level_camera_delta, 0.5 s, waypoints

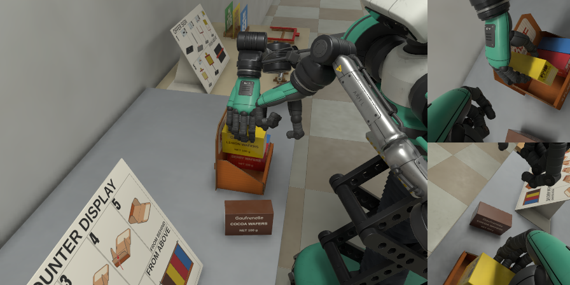R 94 521 840, 9 99 11, -28 13 -95, 40, tips 15 19 124, 21 74 125, 4 74 125, -12 74 122, -27 71 109. L 131 443 695, -3 99 -16, 77 -8 -63, 29, tips 16 -16 107, 16 -77 107, 6 -44 74, -10 -41 66, -21 -39 60. Base. Camera 683, 0 55 83, 100 1 0

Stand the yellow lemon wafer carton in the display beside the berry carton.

R498577498513495496485t501520496i500489498m500495499r500497500l500500500 L500500500500500500499t501499500i499500500m500500500r500501500l500500500 B500500500
